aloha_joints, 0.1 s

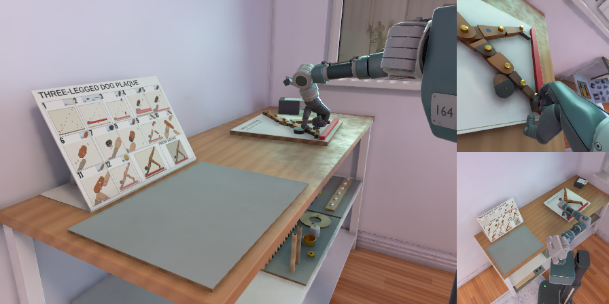R joints 97 134 -104 84 61 -91 116, -44 -723 47, 17 6 -98, -94 -29 -18, 12, tips 18 28 106, 18 66 107, 6 44 74, -10 40 66, -21 39 59. Torso joints 652. Base. Camera 589 415 368, -25 -92 -31, -97 26 0
[1.687, 2.343, -1.823, 1.470, 1.063, -1.592, 2.019, 0.12, 0.018, 0.028, 0.106, 0.018, 0.066, 0.107, 0.006, 0.044, 0.074, -0.010, 0.040, 0.066, -0.021, 0.039, 0.059, 0.652, 0.000, 0.000, 0.000]

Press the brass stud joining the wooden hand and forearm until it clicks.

[1.698, 2.340, -1.847, 1.459, 1.058, -1.575, 2.022, 0.13, 0.018, 0.028, 0.107, 0.018, 0.065, 0.107, 0.006, 0.044, 0.074, -0.010, 0.040, 0.065, -0.021, 0.039, 0.059, 0.652, 0.000, 0.000, 0.000]
